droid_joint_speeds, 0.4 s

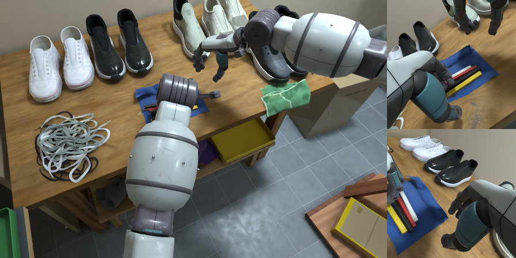R joints 74 31 -65 68 65 -42 7, 893 -127 848, 1 16 -99, 90 42 8, 50, tips 22 23 153, 30 93 154, 6 94 154. L joints 50 14 -35 86 13 -73 27, 797 39 819, -1 0 -100, -99 13 1, 52, tips 21 -22 153, 30 -94 154, 6 -94 155. Torso joints 521. Base. Camera 310 221 1495, 50 -25 -83, -43 -90 1

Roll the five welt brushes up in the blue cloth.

[0.00, 0.00, 0.00, 0.01, 0.00, 0.00, 0.00, 0.57, 0.000, 0.000, 0.000, 0.000, 0.000, 0.000, 0.000, 0.000, 0.000, -0.06, -0.02, -0.01, -0.05, -0.10, 0.08, 0.08, 0.57, 0.000, 0.000, 0.000, 0.000, 0.000, 0.000, 0.000, 0.000, 0.000, 0.000, 0.000, 0.000, 0.000]
